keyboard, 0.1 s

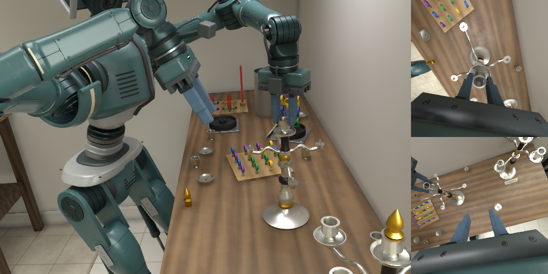R -21 256 676, 43 90 -4, -11 0 -99, 42. L 155 357 851, 0 100 1, 80 0 -60, 29. Base. Camera 1439, -4 41 91, 100 10 0

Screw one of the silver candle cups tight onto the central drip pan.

L> e12 x28
